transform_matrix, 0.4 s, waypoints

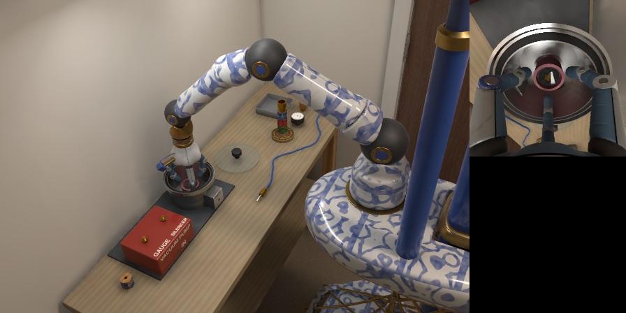R 595 103 69, 0 1 -100, 71 -70 -1, 62, tips 0 -38 146, 35 21 146, -32 20 146. Base. Camera -144 919 1066, 44 -63 -64, -86 -51 -9
matrix: 0.699 0.715 0.002 0.595 0.715 -0.699 0.010 0.103 0.008 -0.005 -1.000 0.069; gripper: 0.062; thumb: 0.000 -0.038 0.146; index: 0.035 0.021 0.146; middle: -0.032 0.020 0.146
base: 0.000 0.000 0.000

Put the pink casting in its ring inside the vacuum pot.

matrix: 0.803 0.563 0.194 0.578 0.577 -0.817 -0.018 0.035 0.149 0.126 -0.981 0.123; gripper: 0.061; thumb: 0.000 -0.036 0.146; index: 0.032 0.019 0.147; middle: -0.034 0.021 0.146
